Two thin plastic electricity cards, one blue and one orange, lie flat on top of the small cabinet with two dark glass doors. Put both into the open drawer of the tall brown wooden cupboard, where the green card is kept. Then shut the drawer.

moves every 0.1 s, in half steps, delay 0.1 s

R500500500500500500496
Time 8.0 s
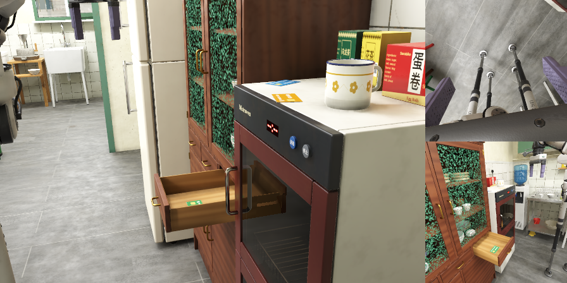C518 R433511489500600500586500449110e357495511

R511502495498498498500
R529506492497496494489
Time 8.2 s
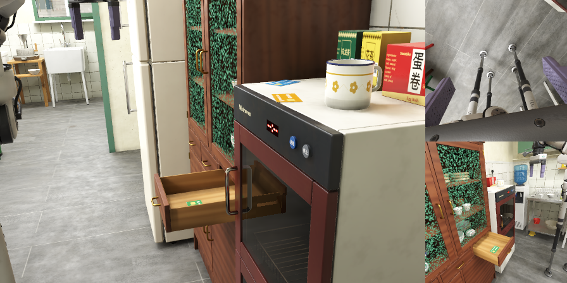C518 R433511489500600500586500449110e357495511

R557510484496494487500
R582514477495492481483
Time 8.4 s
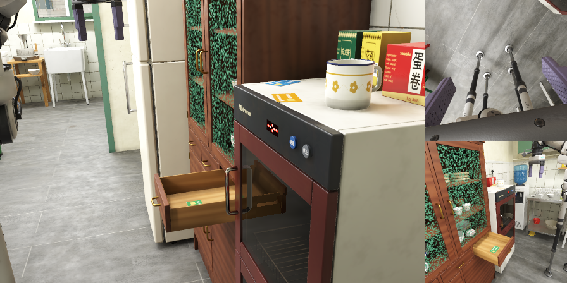C518 R436511488502600498587497451101e358495511

R599518471493490477500e554506521
R609520468492488473491e570522532
